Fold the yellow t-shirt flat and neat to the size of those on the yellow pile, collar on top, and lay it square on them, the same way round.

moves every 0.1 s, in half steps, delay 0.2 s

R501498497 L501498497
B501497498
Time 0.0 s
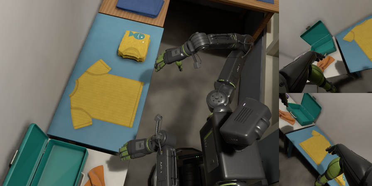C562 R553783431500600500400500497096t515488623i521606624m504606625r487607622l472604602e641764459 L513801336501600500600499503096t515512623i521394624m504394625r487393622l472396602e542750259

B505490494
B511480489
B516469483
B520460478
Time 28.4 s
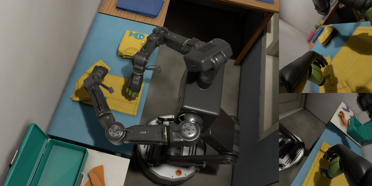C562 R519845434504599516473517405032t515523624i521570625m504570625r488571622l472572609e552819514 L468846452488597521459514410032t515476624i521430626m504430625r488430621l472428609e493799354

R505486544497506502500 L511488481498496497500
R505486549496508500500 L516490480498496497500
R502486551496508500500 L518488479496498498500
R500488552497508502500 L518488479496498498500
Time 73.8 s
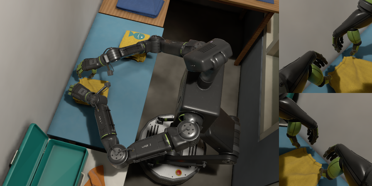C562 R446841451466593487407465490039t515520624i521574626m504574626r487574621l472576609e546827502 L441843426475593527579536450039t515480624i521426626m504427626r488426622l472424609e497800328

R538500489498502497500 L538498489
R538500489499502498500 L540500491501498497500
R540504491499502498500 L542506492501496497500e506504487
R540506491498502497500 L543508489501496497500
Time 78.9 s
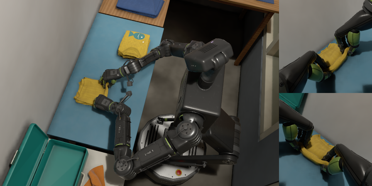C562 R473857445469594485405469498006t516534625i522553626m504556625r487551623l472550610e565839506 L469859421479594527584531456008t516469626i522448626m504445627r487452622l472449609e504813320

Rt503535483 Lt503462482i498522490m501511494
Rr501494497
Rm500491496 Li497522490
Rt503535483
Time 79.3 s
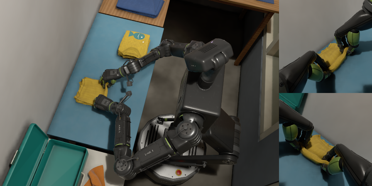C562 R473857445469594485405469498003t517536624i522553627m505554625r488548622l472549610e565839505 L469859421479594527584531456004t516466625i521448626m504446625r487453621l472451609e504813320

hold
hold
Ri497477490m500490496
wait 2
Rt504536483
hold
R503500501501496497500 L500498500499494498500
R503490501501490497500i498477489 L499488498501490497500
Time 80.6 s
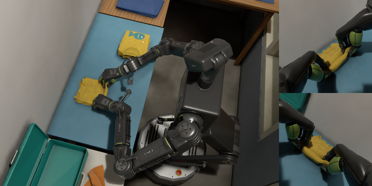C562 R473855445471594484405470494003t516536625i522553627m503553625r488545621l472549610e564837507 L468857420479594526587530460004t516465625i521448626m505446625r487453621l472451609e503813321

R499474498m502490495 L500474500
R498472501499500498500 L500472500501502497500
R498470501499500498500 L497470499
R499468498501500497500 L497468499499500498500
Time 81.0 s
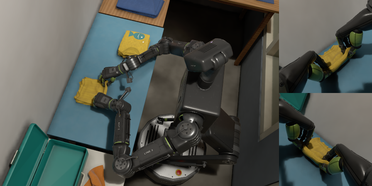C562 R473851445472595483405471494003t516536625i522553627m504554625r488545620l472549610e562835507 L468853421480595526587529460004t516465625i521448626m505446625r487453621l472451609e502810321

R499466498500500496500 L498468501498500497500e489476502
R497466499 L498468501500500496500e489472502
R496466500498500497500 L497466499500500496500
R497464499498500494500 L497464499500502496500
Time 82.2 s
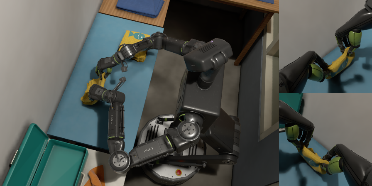C562 R470830446483597481402482496003t517536625i522553626m505554625r488545620l472549610e548824507 L465832421492597524589518457004t516466625i521448626m505446625r487453621l472451609e498796322

R500462500497500492500 L499464498499502491500
R500464500497500492500 L499464498500502493500
R501466497499502491500 L499466498498502494500
R502466496500502493500 L502466499497500492500
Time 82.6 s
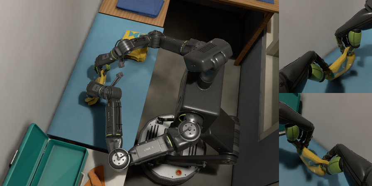C562 R469822446489597480401488497003t517536625i522553626m505553625r488544620l472549610e543819505 L464824421498597523589512457004t516466625i521448626m505446625r487453621l472451609e497791324

R505466497498500494500 L503468498497500492500
R505468497498500494500 L503470498498502494500e497476507
R505470497498500494500 L505472497498502494500
R505472497498500494500 L505472497498500494500
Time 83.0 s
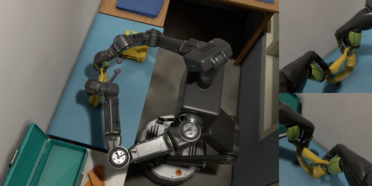C562 R469815445494598479400494498003t516535625i522553626m505553625r488544620l472549610e539814503 L464817421504598522590506456004t516466625i521448626m505447625r487453621l472451609e496787325

R505476497498500494500 L505474497498500494500
R505476497498502494500 L505474497500502496500
R505478497 L505478497500502496500
R505480497500500496500 L504482495498500497500
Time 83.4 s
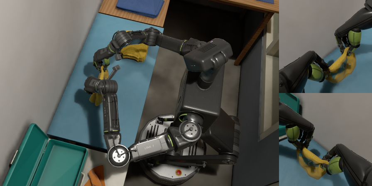C562 R470809445500598478400499498003t516535625i522553626m505553625r488544620l472549610e535809502 L464811420509597520589501455004t516466625i521448626m505447625r487453621l472451609e496782326

R505482497500500496500 L505482497498500497500
R505484497498500497500 L506484498500500496500
R503490498 L504490500
hold
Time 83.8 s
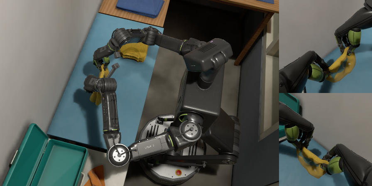C562 R471806444502597478400502499003t516535625i522553626m505553625r488544620l472549610e533807501 L465808420512597520589498455004t516466625i521448626m505447625r487453621l472451609e495781326

R503498501
hold
hold
hold
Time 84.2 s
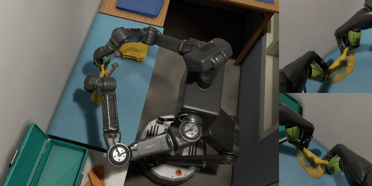C562 R471805444503597477400503499003t516535625i522553626m505553625r488544620l472549610e533806501 L465807420513597520589497455004t516466625i521448626m505447625r487453621l472451609e495780326

hold
hold
hold
hold
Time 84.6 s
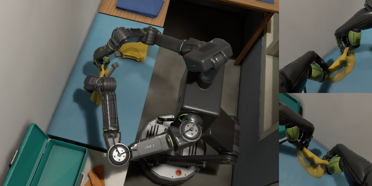C562 R471805444503597477400503499003t516535625i522553626m505553625r488544620l472549610e533806501 L465807420513597520589497455004t516466625i521448626m505447625r487453621l472451609e495780326

hold
hold
hold
hold
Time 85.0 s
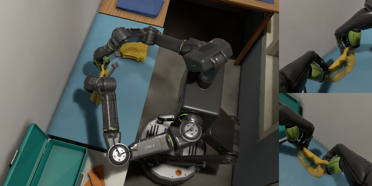C562 R471805444503597477400503499003t516535625i522553626m505553625r488544620l472549610e533806501 L465807420513597520589497455004t516466625i521448626m505447625r487453621l472451609e495780326

hold
hold
hold
hold
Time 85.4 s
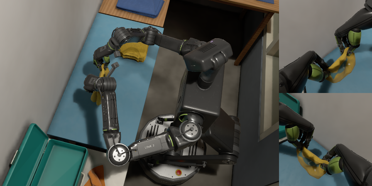C562 R471805444503597477400503499003t516535625i522553626m505553625r488544620l472549610e533806501 L465807420513597520589497455004t516466625i521448626m505447625r487453621l472451609e495780326

hold
hold
hold
R503496498500502500500 L502496496500502500500
R506496494500504500500 L503496493
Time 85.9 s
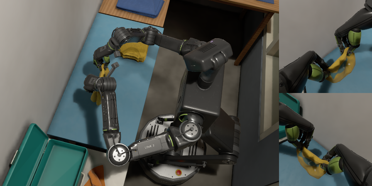C562 R471805444503597477400503499003t516535625i522553626m505553625r488544620l472549610e533806501 L465807420513597520589497455004t516466625i521448626m505447625r487453621l472451609e495780326

R510496489500504500500 L505498492500504500500
R511496488500506500500 L505498490500506500500
R514496484500508500500e496492500 L507496486500508500500
R516496480500510500500e495484503 L508496483500510500500
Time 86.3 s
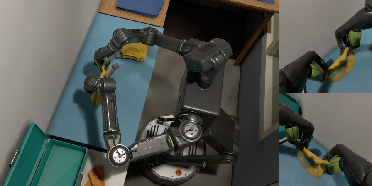C562 R472805442502597477400503503003t516535625i522553626m505553625r488544620l472549610e533806500 L466807418514597519588497452003t516466625i521448626m505447625r487453621l472451609e496781324

R518496479500510500500e495478503 L508496483500512500500
R518494476502512499500e494476502 L509494480500512500500
R520494473500514500500e492472498 L511496476500514500500
R523494469500514500500e490472495 L510496475498516501500
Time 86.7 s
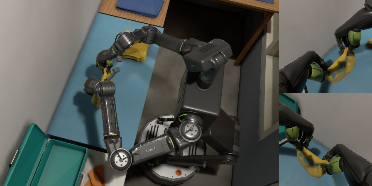C562 R475804438501597477400503509003t516535625i522553626m505553625r488544620l472549610e532803500 L467806415515597518584497446003t516466625i521448626m505447625r487453621l472451609e497782322

R523494466500516500500e487468491 L511496474498516501500
R525494465500516500500e485460488 L512496471500516500500
R527494461500516500500e484458486 L513496468500518500500
R528494458500518500500e481462479 L514496470500518500500
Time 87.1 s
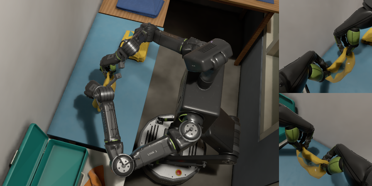C562 R480804430497597477403503522003t516535625i522553626m505553625r488544620l472549610e529795499 L469806408517597516577497436003t516466625i521448626m505447625r487453621l472451609e500783315

R528494458500518500500e481462474 L514494470500518500500
R529494457500518500500e480460470 L514496467500518500500
R529494457500518500500e479456464 L516496466500518500500m500509496
R530494454499518498500e482452461 L516494466500520500500
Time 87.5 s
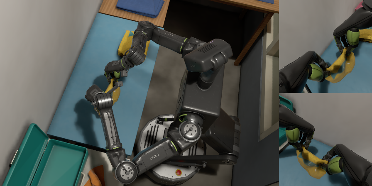C562 R485803423495597478406502534003t516535625i522553626m505553625r488544620l472549610e526788495 L472805402518597514568498427003t517466625i521448626m505447625r487453621l472451609e503784310

R530494454499518498500e483450456 L516494466500520500500
R530496454500518500500e484458449 L517498468499518498500
R528494455500518500500e486458449 L517494468500518500500t503463482
R528494455500516500500e490456447 L517496468498518501500
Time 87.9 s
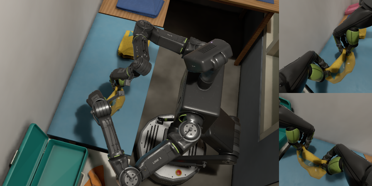C562 R491803413492597478411503546003t515535625i522553626m505553625r488544620l472549610e522778487 L475805394520597512557498418003t517466625i521448626m504448625r487453621l472451609e506785304

R527494457500516500500e494452447 L515496469497516499500
R525494458499516498500e497454447 L517496470499516498500
R526496459499514498500e500458448 L518496472500516500500
R524496460500514500500e504456450 L516496473500514500500
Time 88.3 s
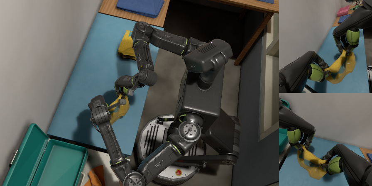C562 R497802403489597480418503557003t515535625i522553626m505554625r488544620l472549610e520768475 L478804386522597508546497411003t517466625i521448626m504448625r487453621l472451609e510785300

R524496463500514500500e506458451 L514496474500512500500
R522494464500512500500e509460451 L514496474500512500500
R520496468500510500500e512460456 L515498479498512501500
R518496472499510498500e514462462 L511498481498510501500
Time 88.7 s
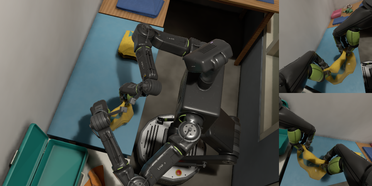C562 R502802394487597481426503567003t515535625i522553626m505554625r488544620l472549610e521757462 L481804379522597506536498407003t518466625i521448626m504448625r487453621l472451609e514786295

R515496476499508498500e513470465 L511496484500510500500
R515496479500506500500e510478467 L512496485499508498500
R512496482500506500500e509482470 L509496487499506498500
R510496486498506501500e511482476 L508496490500504500500
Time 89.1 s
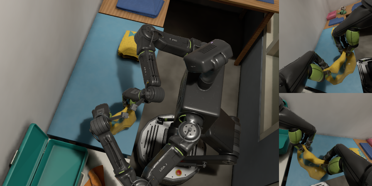C562 R504802388486597482430503571003t515536625i522553626m505554625r488544620l472549610e523751456 L483804375523597505529498404003t518466625i521448626m504448625r487453621l472451609e516786294

R510498489t505536483e510484482 L507498493500504500500
R507498493500502500500e509484485 L505498497
hold
R503496501 L503498501i498523489
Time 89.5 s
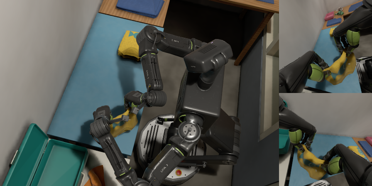C562 R506802385485597483432503574003t514535625i522553626m505554625r488545620l472549610e526746450 L484804373523597504526498404003t518466625i521448626m504448625r487453621l472451609e517786292

hold
hold
hold
hold
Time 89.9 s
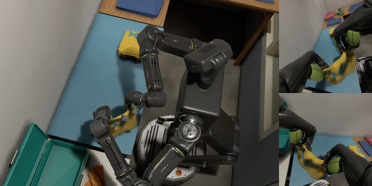C562 R506802385485597483432503574003t514535625i522553626m505554625r488545620l472549610e526746450 L484804373523597504526498404003t518466625i521448626m504448625r487453621l472451609e517786292

R502498503
R503498505 L502496503
hold
hold
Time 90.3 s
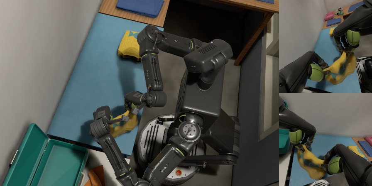C562 R506802385485597483432503574003t514535625i522553626m505554625r488545620l472549610e526746450 L484804373523597504527498404003t518466625i521448626m504448625r487453621l472451609e517786292

L504498502
hold
hold
hold
hold
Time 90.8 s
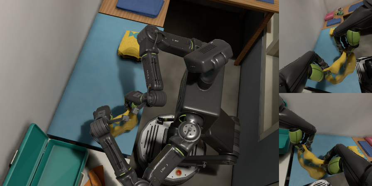C562 R506802385485597483432503574003t514535625i522553626m505554625r488545620l472549610e526746451 L485804373523597504526498404003t518466625i521448626m504448625r487453621l472451609e517786292

hold
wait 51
B501499497
B502496488
B504493475
